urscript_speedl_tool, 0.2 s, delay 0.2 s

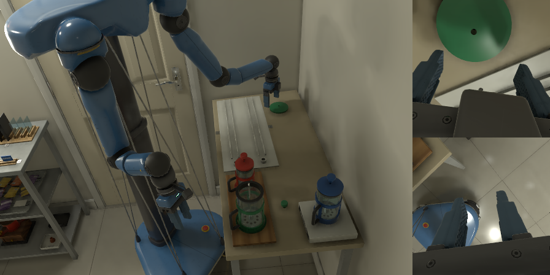R -189 920 710, 19 96 -22, -47 -10 -87, 39. L 221 1084 1586, 0 100 0, -60 0 -80, 94. Base. Camera 1136, -8 63 77, 99 12 0

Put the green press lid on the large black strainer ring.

speedl(in_tool([0.000, 0.000, 0.000, 0.00, 0.00, 0.00]), a=5) # right
rq_move(148) # right
speedl(in_tool([-0.001, -0.001, -0.002, 0.00, 0.00, 0.00]), a=5) # left
rq_move(0) # left
set_base([0.000, 0.000, 0.00])
